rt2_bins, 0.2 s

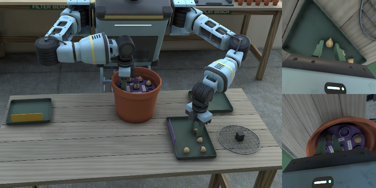R 383 -56 916, 2 -1 -100, -99 11 -2, 22. L 533 250 781, 0 0 -100, 86 51 0, 35. Base. Camera 1642 -188 1780, -81 13 -58, 13 99 5

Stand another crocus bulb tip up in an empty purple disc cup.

0 128 128 128 128 128 128 169 128 128 127 128 128 126 207 128 128 128
